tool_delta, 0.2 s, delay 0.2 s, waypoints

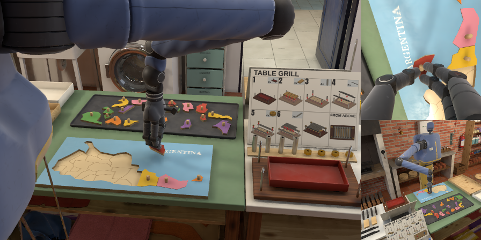R -102 791 1200, -1 100 -3, -37 -3 -93, 1, tips 0 -12 177, 15 14 179, -15 8 177. Base. Camera 1670, -1 50 86, 100 2 0

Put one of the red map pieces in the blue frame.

R468609503499501463499t500504499i500496499m500501500 B500500500
